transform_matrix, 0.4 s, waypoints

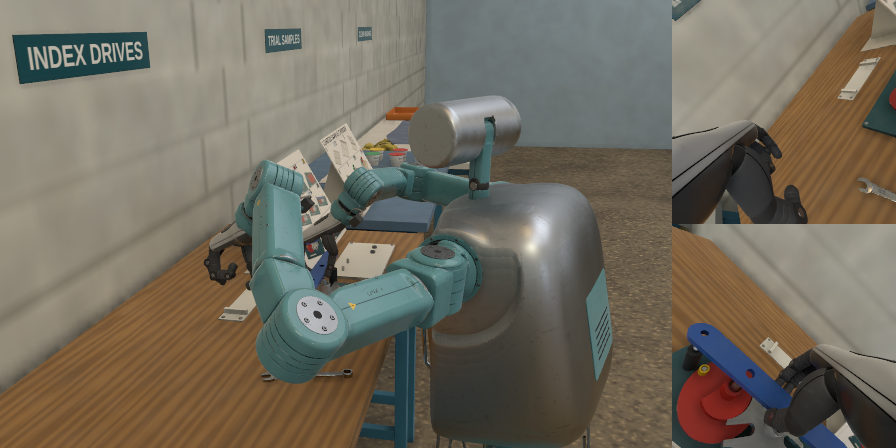R 475 -17 106, 0 0 -100, 96 29 0, 28, tips 15 23 124, 24 66 126, 6 67 125. L 414 341 203, -1 0 -100, -100 -3 1, 27, tips 16 -17 106, 16 -76 108, 6 -43 74. Base. Camera -273 1158 632, 49 -82 -29, -86 -50 -2
right matrix: -0.290 0.957 0.004 0.475 0.957 0.290 0.004 -0.017 0.002 0.005 -1.000 0.106; gripper: 0.028; thumb: 0.015 0.023 0.124; index: 0.024 0.066 0.126; middle: 0.006 0.067 0.125
left matrix: 0.029 -1.000 -0.006 0.414 -1.000 -0.029 -0.004 0.341 0.004 0.006 -1.000 0.203; gripper: 0.027; thumb: 0.016 -0.017 0.106; index: 0.016 -0.076 0.108; middle: 0.006 -0.043 0.074
base: 0.000 0.000 0.000

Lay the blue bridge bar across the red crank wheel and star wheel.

right matrix: -0.300 0.954 0.004 0.473 0.954 0.300 -0.003 -0.017 -0.004 0.003 -1.000 0.100; gripper: 0.014; thumb: 0.017 0.049 0.116; index: 0.022 0.052 0.122; middle: 0.006 0.055 0.121
left matrix: 0.029 -1.000 -0.006 0.414 -1.000 -0.029 -0.003 0.341 0.003 0.006 -1.000 0.204; gripper: 0.028; thumb: 0.016 -0.017 0.107; index: 0.017 -0.076 0.108
